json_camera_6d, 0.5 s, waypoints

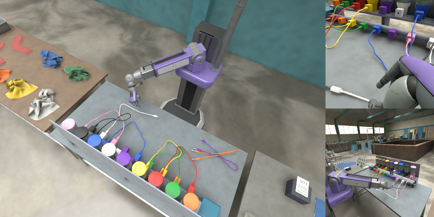R -182 -31 1477, 50 58 64, -32 81 -49, 9, tips 15 28 122, 15 67 123, 6 36 87, -8 32 79, -18 32 70. Base. Camera 1309, 6 -56 -83
{"arm": {"position": [-0.182, -0.031, 1.477], "rotation": [0.805, -0.035, -0.593, -0.323, 0.812, -0.486], "gripper": 0.009, "thumb": [0.015, 0.028, 0.122], "index": [0.015, 0.067, 0.123], "middle": [0.006, 0.036, 0.087], "ring": [-0.008, 0.032, 0.079], "little": [-0.018, 0.032, 0.070]}, "base": [0.000, 0.000, 0.000]}

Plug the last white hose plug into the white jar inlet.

{"arm": {"position": [-0.185, -0.032, 1.478], "rotation": [0.804, -0.036, -0.594, -0.323, 0.812, -0.486], "gripper": 0.009, "thumb": [0.015, 0.027, 0.122], "index": [0.015, 0.068, 0.123], "middle": [0.006, 0.036, 0.087], "ring": [-0.008, 0.032, 0.078], "little": [-0.018, 0.032, 0.071]}, "base": [-0.004, 0.018, 0.000]}
